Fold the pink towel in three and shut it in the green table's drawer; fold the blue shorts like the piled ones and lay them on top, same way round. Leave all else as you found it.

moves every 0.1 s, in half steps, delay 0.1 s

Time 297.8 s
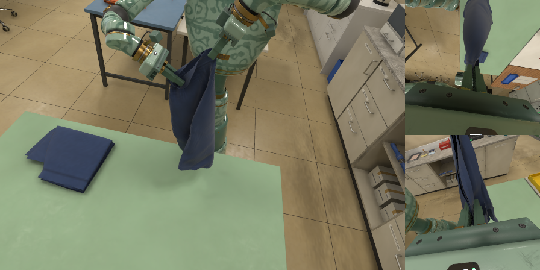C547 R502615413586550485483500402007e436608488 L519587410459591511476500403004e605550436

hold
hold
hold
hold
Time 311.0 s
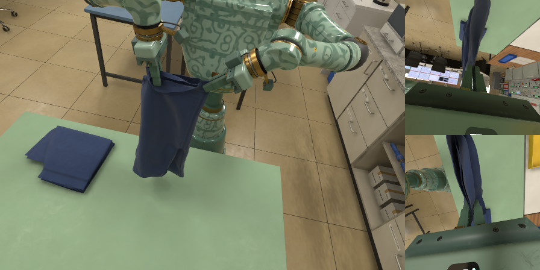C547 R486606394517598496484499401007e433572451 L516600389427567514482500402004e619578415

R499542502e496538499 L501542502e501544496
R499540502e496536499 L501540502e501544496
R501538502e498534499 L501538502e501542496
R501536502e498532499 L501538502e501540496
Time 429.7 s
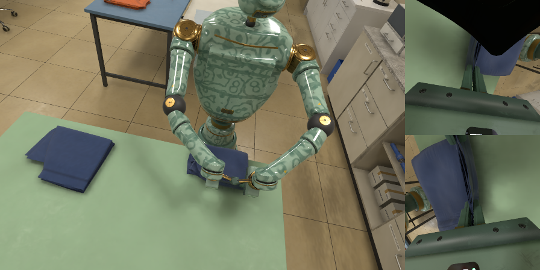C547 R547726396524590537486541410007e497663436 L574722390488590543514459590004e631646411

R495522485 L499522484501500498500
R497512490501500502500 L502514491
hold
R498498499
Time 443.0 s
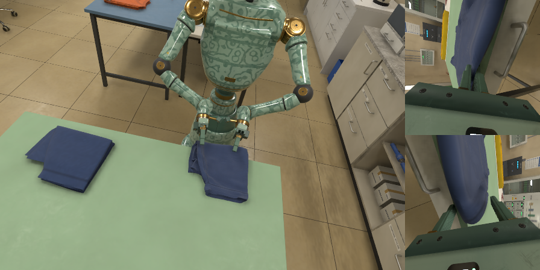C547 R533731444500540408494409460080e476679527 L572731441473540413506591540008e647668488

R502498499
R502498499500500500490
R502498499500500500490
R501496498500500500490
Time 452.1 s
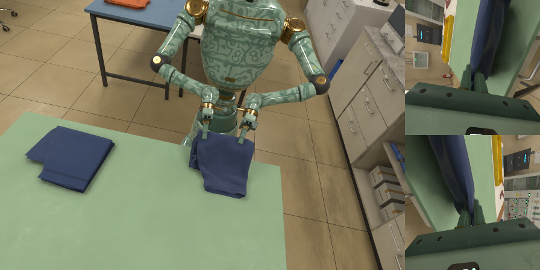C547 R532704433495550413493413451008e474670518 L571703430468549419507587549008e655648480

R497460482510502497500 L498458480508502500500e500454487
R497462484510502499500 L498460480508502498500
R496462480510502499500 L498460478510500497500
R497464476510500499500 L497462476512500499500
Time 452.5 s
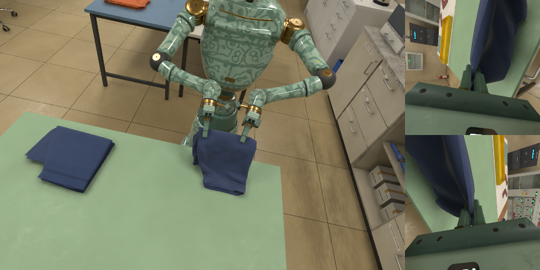C547 R532696429494556417491417444008e474664513 L570694426467555423509583555008e655638477

R497464476510500499500 L496464474510500499500
R495464476510500499500 L496464474510500499500
R495466476512500499500 L496462474510500499500
R495466476512500497500 L496462474510500499500
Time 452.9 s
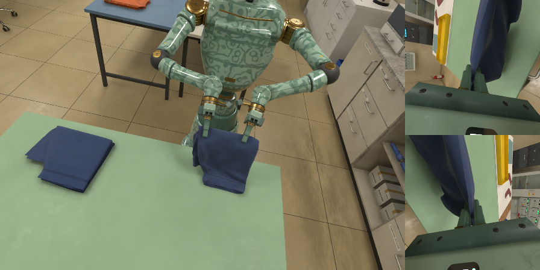C547 R531689424495562422491422438008e475659509 L569687420468561428509578562008e654630476

R495464476510500497500 L497464476512500497500
R495464476510500499500 L497464476512498497500
R495464476510500499500 L497462476510498499500
R497464476510500499500 L497462476510500499500
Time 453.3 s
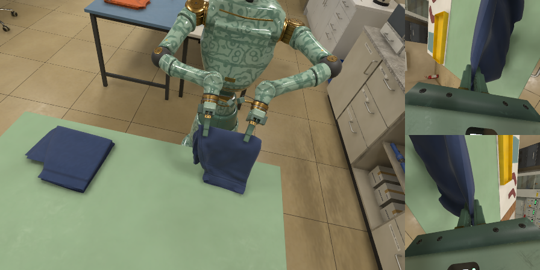C547 R530681418496569427490427432008e477653504 L569679414469567433510572568008e651623475

R497464476510502499500e515462479 L496464474510500499500
R495466476512502499500e517464480 L496464474510500499500
R495468476510500499500e516472485 L498466478508500500500
R496470478e515476487 L498468478506500498500
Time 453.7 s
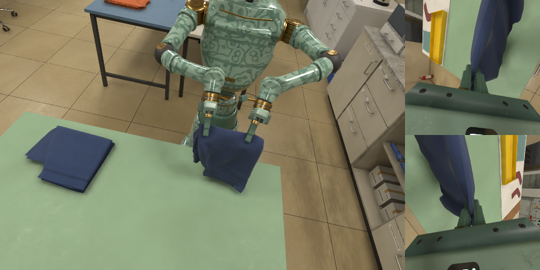C547 R529674412496574433489433426008e481646500 L568672408469573438511567573008e648617474

R496472480504500499500 L498470480504500499500
R496470480504500499500 L496468480504500499500
R496472480504500499500 L498470480504500499500
R496472480504500501500 L498472478504500499500
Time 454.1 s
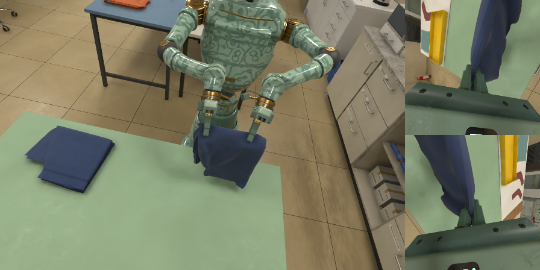C547 R528668407497576436488436424008e484641497 L567666404470575441512564576008e645613474

R496472480504500501500 L498472478504500499500
R496470480504500499500 L498470480504500501500
R496470480506500498500 L496470480504500501500
R496472480 L498470480504498499500
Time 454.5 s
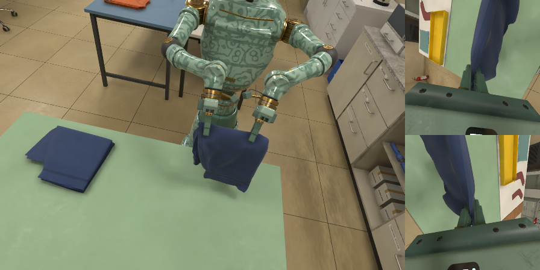C547 R527663403497579438488438422008e488636495 L566660399470577444512561578008e641612474

R496472480504500501500 L498470480504498499500
R497472482504500499500 L498472480504500499500
R499482490 L499480488
hold
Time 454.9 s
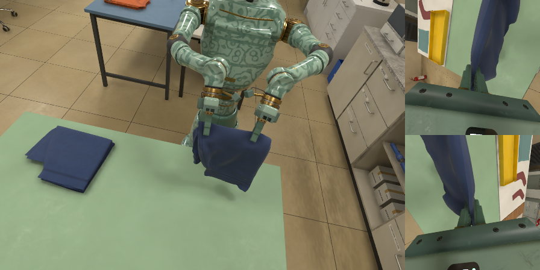C547 R527657398498581441488441420008e494630493 L566655394471579446512559580008e635611473

hold
hold
hold
hold
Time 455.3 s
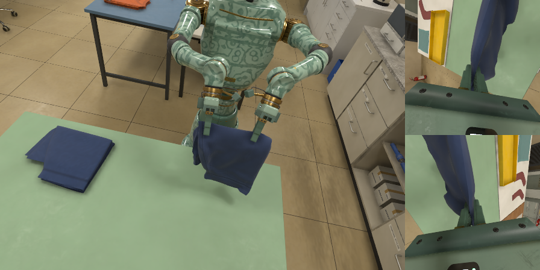C547 R527657398498580441488441420008e495630492 L565654394471579446512559580008e634611473

R499498502
hold
hold
hold
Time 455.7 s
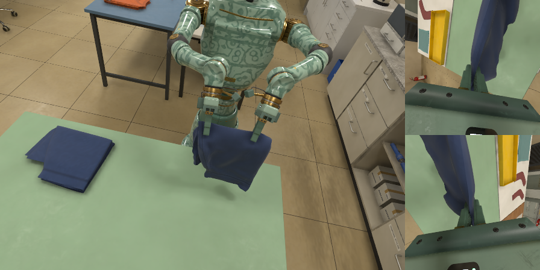C547 R527657398498580441488441420008e495630492 L565654394471579446512559580008e634611473

hold
hold
hold
hold
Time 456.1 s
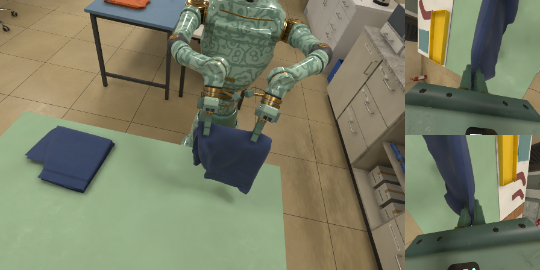C547 R527657398498580441488441420008e495630492 L565654394471579446512559580008e634611473

hold
hold
hold
hold
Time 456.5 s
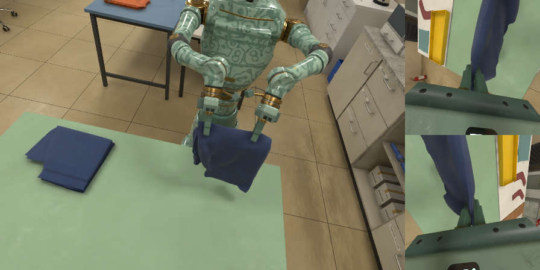C547 R527657398498580441488441420008e495630492 L565654394471579446512559580008e634611473

hold
hold
hold
hold
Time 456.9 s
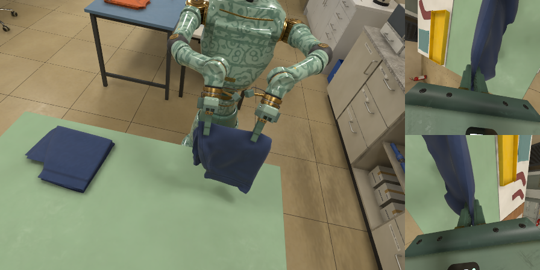C547 R527657398498580441488441420008e495630492 L565654394471579446512559580008e634611473

B501498500
B502494500
B504487499
B506480498
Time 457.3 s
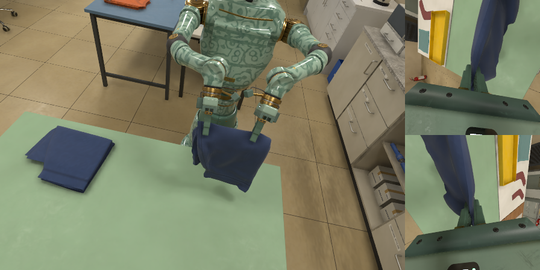C547 R525657398498580441488441420008e493630492 L564654394471579446512559580008e633611473

B509474498
B511468498
B512462497
B514457497
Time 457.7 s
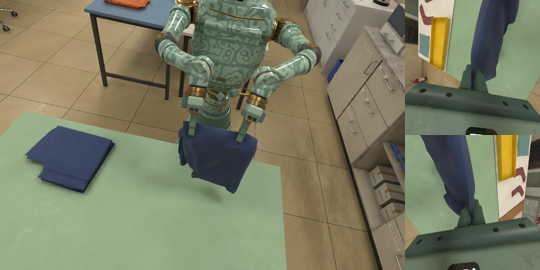C547 R511657396497580441487441420008e482630491 L550654391470579446513559580008e621611471

B516453496
B517448496
B518444496
B520440496
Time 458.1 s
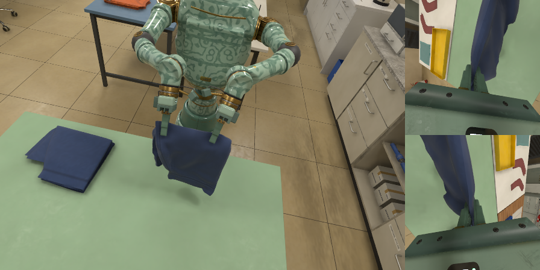C547 R487657393497580441486441421008e460630488 L526655388470579447514559580008e599611467

B521438495
B521435495
B521433495
B522433495
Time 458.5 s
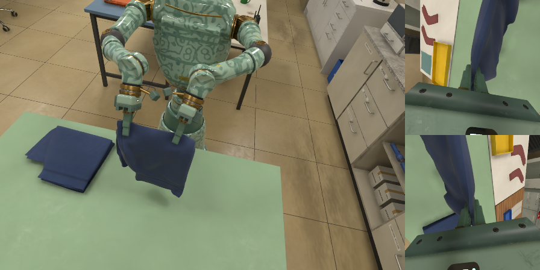C547 R456657389496580441485441421008e431630485 L495655384469579447515559580008e570611462

B522432495
B522433495
B522433495
B521435495
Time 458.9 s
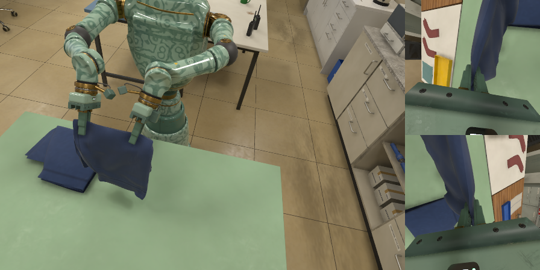C547 R423657386495580441484441421008e399630482 L461654380468579448516559579008e538611457

B520438495
B520441495
B519444496
B517447496
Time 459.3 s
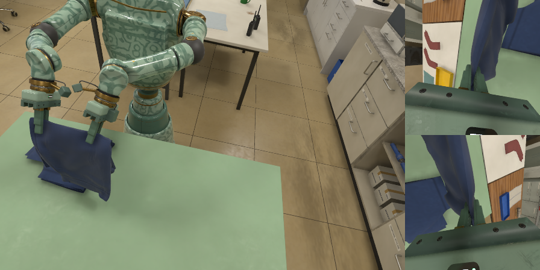C547 R392657384494580441483441421008e369630480 L431654377468579448517559579008e508611453

B515452496
B514457496
B513462497
B511468498
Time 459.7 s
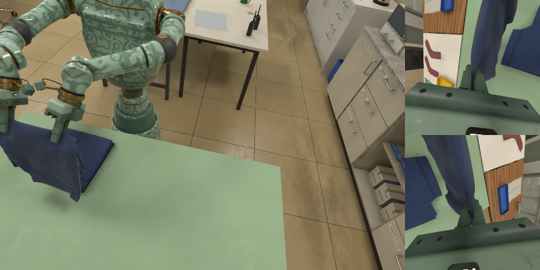C547 R369657383494580441482441421008e346630479 L407654376467579448518559579008e484611450

B508475498
B506480498
B504486499
B503493500
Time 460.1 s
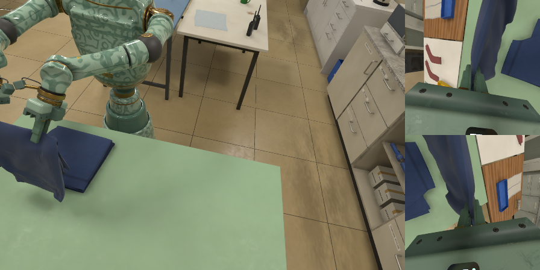C547 R357657382493580441481441422008e334630478 L396654375467579449518559579008e471611448

hold
hold
hold
hold
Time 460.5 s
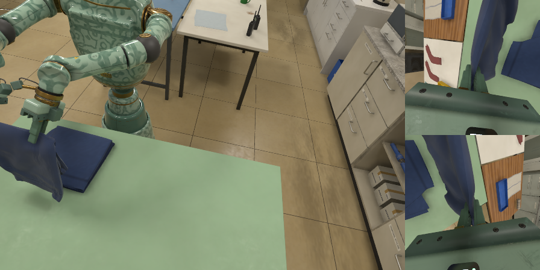C547 R357657381493580441482441421008e332630478 L395655374467579449518559579008e470611448

hold
hold
hold
hold
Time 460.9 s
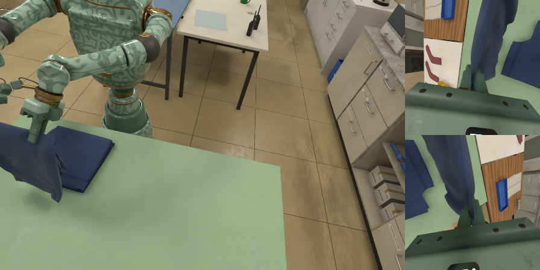C547 R356657381493580441482441421008e332630478 L395654374467579449518559579008e470611448

hold
hold
L501498502
R501498502
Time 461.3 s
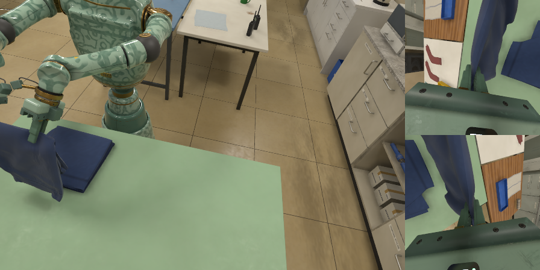C547 R356657382493580441482441421008e332630478 L395654374467579449518559579008e470611448

hold
hold
hold
hold
hold
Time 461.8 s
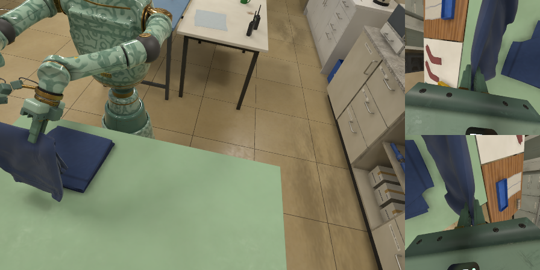C547 R356657381493580441482441421008e332630478 L395655374467579449518559579008e470611448

hold
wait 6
R503512503 L503512503
R505526503498500501500 L506526505498500501500
R505532503 L506532505
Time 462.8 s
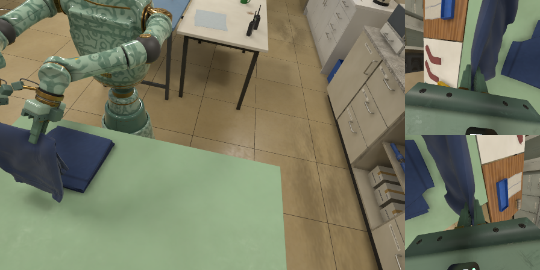C547 R357659382493580441482441422008e332631478 L395656375467579448518559579008e470612448

R505530503498500501500 L506532505498500501500
R506530505498500501500 L507530504496498501500
R506528505496498501500 L506530507
R506530505 L506532507498500501500
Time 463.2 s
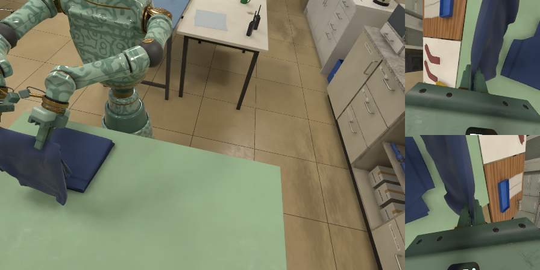C547 R358666382493579439482439423008e331635479 L396664375467578447517561578008e472615447

R504530505498500501500 L506530507496500501500
R503528512494500502500 L508526512494500500500
R506522519490500503500 L506524521490500501500
R505518526488500503500 L505520526488500503500
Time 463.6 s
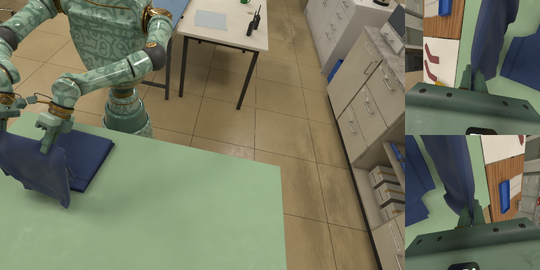C547 R359673383492577437483436425008e329640481 L397670377466576444517563575008e475618447

R504520526488500503500 L506520527488500503500
R505522526488500501500 L506520527488500501500e519506501
R505520524488500501500 L505522526486500502500e521510502
R505520526487500504500 L506522527487500504500e521516502
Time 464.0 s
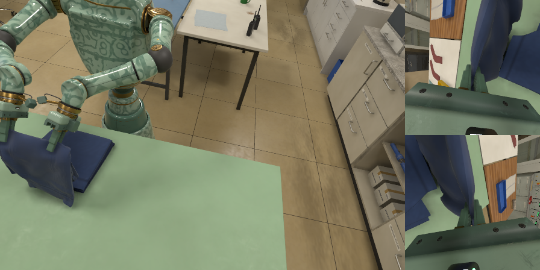C547 R360677389491571430485430431008e323646485 L398675382465569437515570569008e481620448

R506520527487500504500 L507522529488502503500
R508518527488500501500 L507522529488502501500
R506520527488500501500 L507522529488500501500
R506522527487500504500 L507522529488500501500
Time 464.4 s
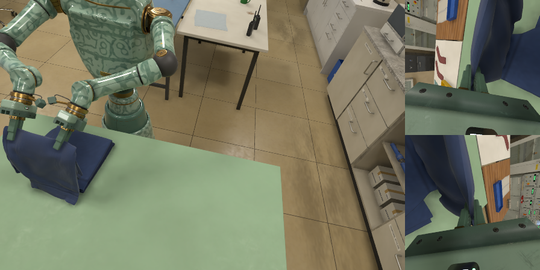C547 R361682394490564424486423437008e319651489 L400680388463563431514577562008e485624448

R504520528488500503500 L507520529488500503500
R506516527490500503500 L504516528490500503500
R506512527492500502500 L505512526492500502500
R505512526494500502500 L506512527494500502500
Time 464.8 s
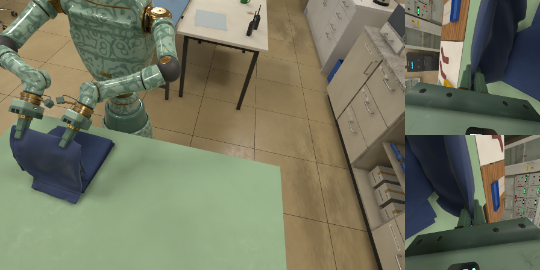C547 R363686400488558419488418443008e317657493 L401685394462557427512581557008e489630449

R505512526496500501500 L506512527496500499500
R505510526494500502500 L505512526496500499500
R505510524 L505510524494500502500
R504506513 L503506516
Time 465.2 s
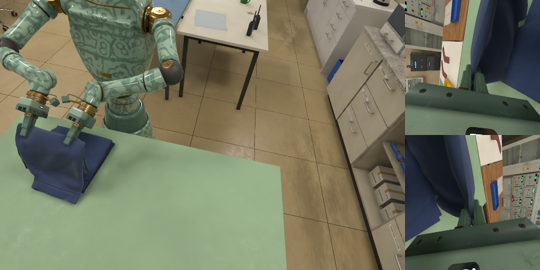C547 R364689406488555417489416446008e315661496 L402687400462554425512583554008e491634450

hold
R501498502
R501498502498500499500
hold
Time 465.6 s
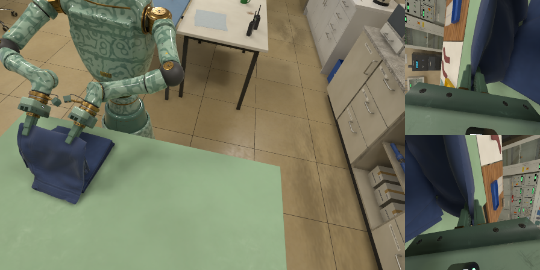C547 R364690407488555417489416446008e315662497 L402688401462553424511584553008e492635450

L501498502
hold
hold
hold
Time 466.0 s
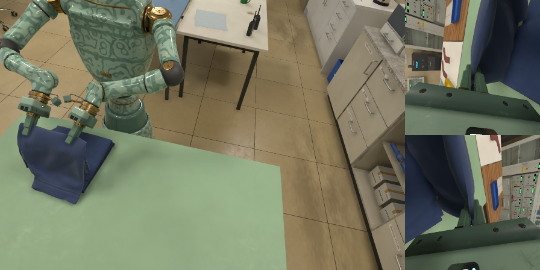C547 R364690407488554417488416447008e315662498 L403688401462553424512584553008e492635450

hold
hold
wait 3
R501502510498500501500 L503502510498500501500
R503504518496500501500 L504506520
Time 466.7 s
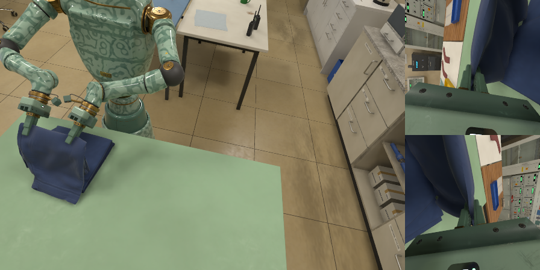C547 R364690407488554417488416447008e315662498 L403688401462553424511584553008e492635450

R504506522 L505508524496500501500
R505506524496502501500e496506507 L505506524
R504508522496502501500e496508507 L507508523496500499500
R504506520494500502500 L507508523496500499500e505506503
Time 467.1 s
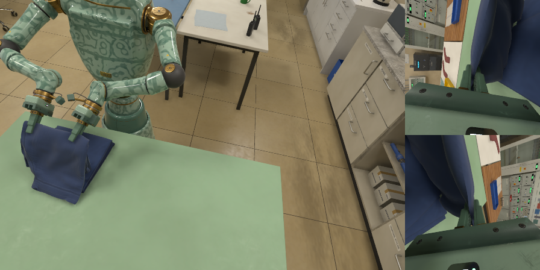C547 R365692411487552416488415449008e314664500 L404690406462551423511585551008e493638451

R506508521 L504506522496500501500
R507506523496500501500 L502506522496500501500
R505510524 L507510523496500501500
R504512522496500501500 L507514523
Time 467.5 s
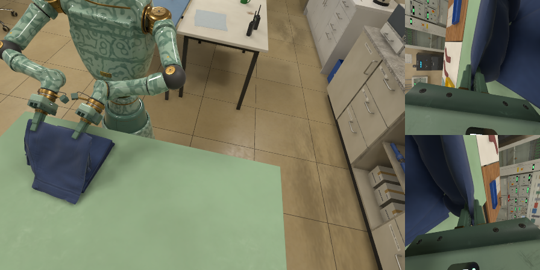C547 R366693416487550414489413451008e313666502 L405692410462549422511586549008e494640452

R507514523496500501500 L505514524496500501500
R505514524 L504514526
R505514524496500501500 L505514526
R505512524 L505514524496500501500
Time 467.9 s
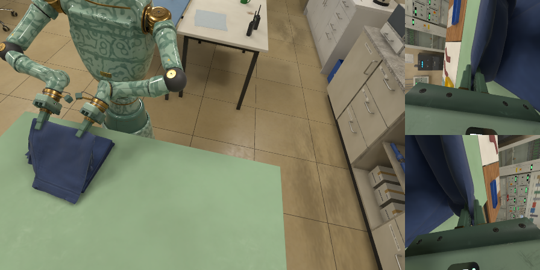C547 R367697421487548413490413453008e313669505 L406695415461548421510587548008e495644453

R505514524 L505514524
R504514522498500501500 L505512524
R502506514 L504506513498502501500
R502502506
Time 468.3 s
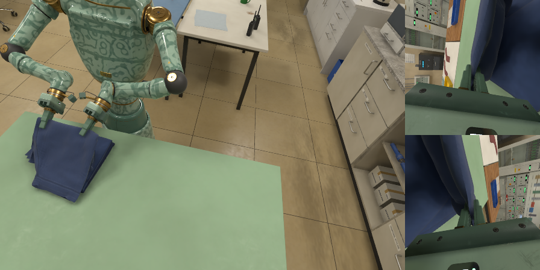C547 R368700425487547413490412454008e313672508 L407698420461546420510588546008e496648455

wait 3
L501498502
hold
hold
R501504512496500501500 L501506512498500499500e496504499
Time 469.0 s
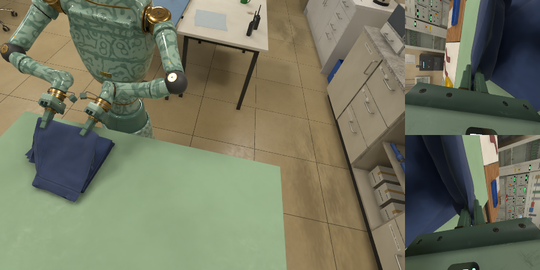C547 R368700425487547413490412454008e313672508 L407699420460546420510588546008e496648455

R504512522 L504514522496498499500e496514501
R505516526496500499500 L504516526
R505516526496500499500 L504516526496500501500
R505516526494500502500e501508512 L505516526496500501500
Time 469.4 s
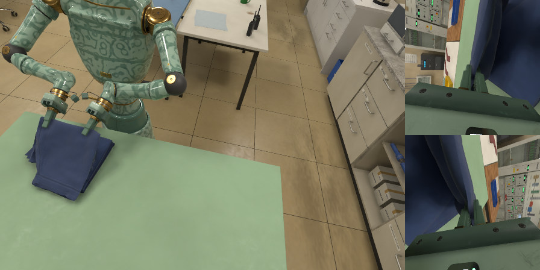C547 R369702429487545412490411456008e313675510 L408701423461545419510589545008e496651456

R505516526 L505516526496500501500
R505516526496500501500 L505516526496500501500
R505516524496500501500 L505516526496500501500
R506520521496500501500 L504518522496500499500
